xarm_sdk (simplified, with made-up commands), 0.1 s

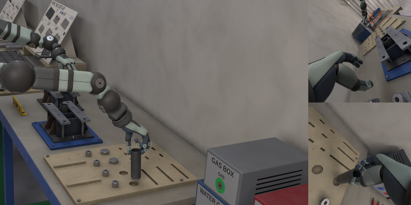R 531 -566 983, 0 0 -100, 95 -31 0, 26, tips 12 21 107, 19 60 105, 3 59 104, -8 34 55. L 635 103 1020, 7 -34 -94, -19 92 -34, 50, tips 13 -8 104, 20 -71 105, 5 -71 106, -8 -34 55. Base. Camera -308 -1729 1645, 58 75 -33, 80 -59 7
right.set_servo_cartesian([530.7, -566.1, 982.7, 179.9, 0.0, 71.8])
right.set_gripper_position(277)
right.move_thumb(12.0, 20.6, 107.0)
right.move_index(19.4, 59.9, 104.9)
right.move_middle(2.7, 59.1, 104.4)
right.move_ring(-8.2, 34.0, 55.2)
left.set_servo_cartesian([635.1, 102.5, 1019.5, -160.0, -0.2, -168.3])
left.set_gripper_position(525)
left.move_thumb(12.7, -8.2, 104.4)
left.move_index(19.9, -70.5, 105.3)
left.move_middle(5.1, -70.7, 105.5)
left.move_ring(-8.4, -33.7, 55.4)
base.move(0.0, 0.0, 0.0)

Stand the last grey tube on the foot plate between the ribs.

right.set_servo_cartesian([530.3, -522.6, 1018.4, 180.0, -0.1, 73.0])
right.set_gripper_position(119)
right.move_thumb(13.2, 43.8, 101.3)
right.move_index(18.4, 50.5, 102.3)
right.move_middle(3.2, 49.3, 100.5)
right.move_ring(-8.2, 34.0, 55.1)
left.set_servo_cartesian([634.1, 103.5, 1020.4, -159.9, -0.1, -168.3])
left.move_thumb(12.8, -8.0, 104.4)
left.move_index(19.9, -70.8, 105.3)
left.move_middle(5.1, -70.9, 105.5)
left.move_ring(-8.4, -33.5, 54.7)
base.move(0.1, -0.1, 0.0)
